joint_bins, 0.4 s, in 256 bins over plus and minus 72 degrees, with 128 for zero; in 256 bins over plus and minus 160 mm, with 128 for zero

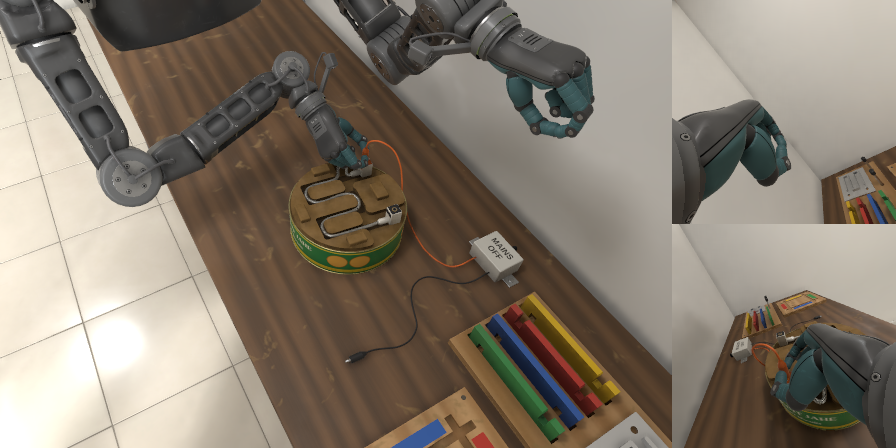R joints 34 3 -88 107 -24 -95 141, 384 173 115, 47 60 -65, 79 -61 0, 1, tips 22 35 106, 19 57 108, 7 46 63, -10 43 56. L joints 50 12 -23 99 -4 -70 24, 724 167 425, 64 9 -76, -77 1 -64, 0, tips 17 -41 103, 20 -51 106, 7 -44 66, -10 -42 58. Torso joints 397. Base. Camera 908 -322 826, -48 38 -79, 60 80 3

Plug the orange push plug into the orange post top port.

130 127 125 126 122 127 127 0 126 125 130 127 130 130 128 128 127 128 128 127 128 128 128 128 128 128 128 1 126 143 138 125 115 139 128 127 124 128 127 126 128 128 128 128
